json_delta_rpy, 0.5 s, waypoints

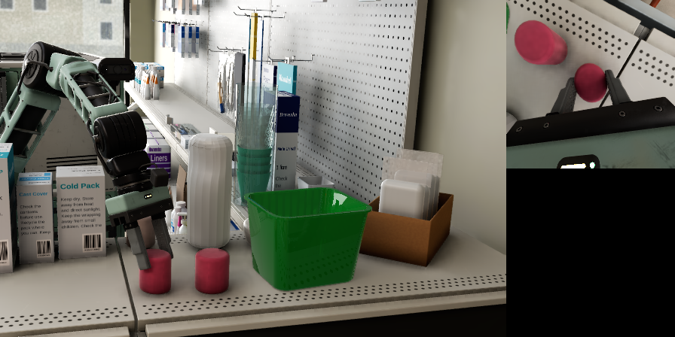R 794 81 60, 33 16 -93, 44 -90 0, 47. Camera 1791 -313 477, -84 49 -23, 50 87 4

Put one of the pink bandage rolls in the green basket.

{"arm": {"position": {"x": 0.5, "y": 20.1, "z": 57.0}, "rotation": {"roll": 2.7, "pitch": -3.4, "yaw": 4.9}, "grip": 0.42}}
